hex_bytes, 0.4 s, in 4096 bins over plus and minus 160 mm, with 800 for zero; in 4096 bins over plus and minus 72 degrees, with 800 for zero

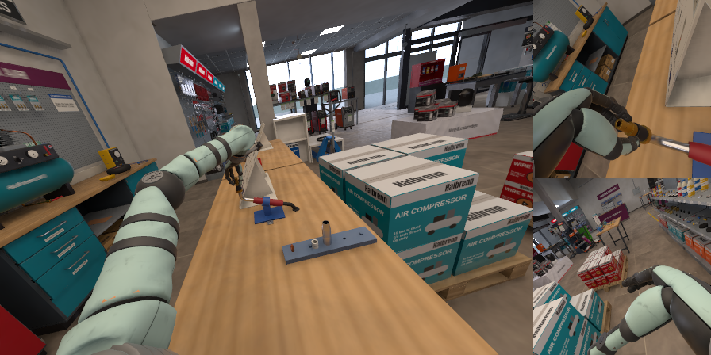R 347 99 -99, 13 36 92, 97 14 -19, 81, tips 13 -10 103, 18 89 104, 3 90 105. L -168 256 639, 1 100 0, 82 -1 -58, 18, tips 14 -25 104, 21 -57 105, 4 -54 104. Base. Head 47 12. Camera 439, -7 37 93, 98 19 0

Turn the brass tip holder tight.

8008048038008008000008008008008008008008008008008007FE806800800800DAB7F07E280D7F484380180C81B80D800800800800800
